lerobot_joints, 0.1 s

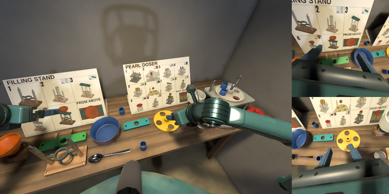R joints 44 59 -59 135 -143 70 51, 431 -167 174, 60 24 -76, 36 -93 -1, 54. L joints -3 53 16 131 -130 78 16, 447 356 243, 72 -8 -69, -14 -99 -4, 110. Torso joints 444. Base. Camera 113 -8 578, 74 -7 -67, -10 -99 0
{"right_j1.pos": 43.7, "right_j2.pos": 59.0, "right_j3.pos": -59.3, "right_j4.pos": 135.1, "right_j5.pos": -143.3, "right_j6.pos": 70.5, "right_j7.pos": 50.8, "right_grip.pos": 49, "left_j1.pos": -2.7, "left_j2.pos": 52.5, "left_j3.pos": 15.8, "left_j4.pos": 131.4, "left_j5.pos": -130.0, "left_j6.pos": 78.2, "left_j7.pos": 15.9, "left_grip.pos": 100, "t1.pos": 443.6, "forward.pos": 0.0, "left.pos": 0.0, "turn_left.pos": 0.0}

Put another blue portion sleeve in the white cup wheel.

{"right_j1.pos": 42.1, "right_j2.pos": 55.4, "right_j3.pos": -62.6, "right_j4.pos": 135.3, "right_j5.pos": -145.0, "right_j6.pos": 67.5, "right_j7.pos": 45.0, "right_grip.pos": 51, "left_j1.pos": -1.9, "left_j2.pos": 51.3, "left_j3.pos": 14.1, "left_j4.pos": 130.0, "left_j5.pos": -135.8, "left_j6.pos": 80.6, "left_j7.pos": 22.7, "left_grip.pos": 100, "t1.pos": 443.6, "forward.pos": 0.1, "left.pos": -0.2, "turn_left.pos": 0.0}
